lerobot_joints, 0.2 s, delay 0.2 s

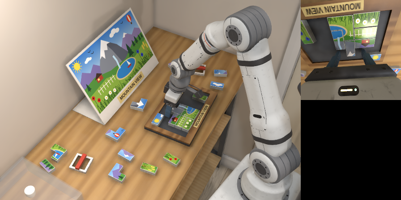R joints 12 24 124 9 25 146, 504 -83 37, 13 3 -99, -24 97 0, 67. Torso joints 493. Base. Camera -88 724 1136, 45 -52 -73, -75 -66 0
{"j1.pos": 12.4, "j2.pos": 24.0, "j3.pos": 124.3, "j4.pos": 8.5, "j5.pos": 24.9, "j6.pos": 146.4, "grip.pos": 60, "t1.pos": 492.9, "forward.pos": 0.0, "left.pos": 0.0, "turn_left.pos": 0.0}

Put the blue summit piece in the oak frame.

{"j1.pos": 10.9, "j2.pos": 22.4, "j3.pos": 120.5, "j4.pos": 5.6, "j5.pos": 31.0, "j6.pos": 149.8, "grip.pos": 61, "t1.pos": 492.8, "forward.pos": 0.2, "left.pos": 0.0, "turn_left.pos": 0.0}
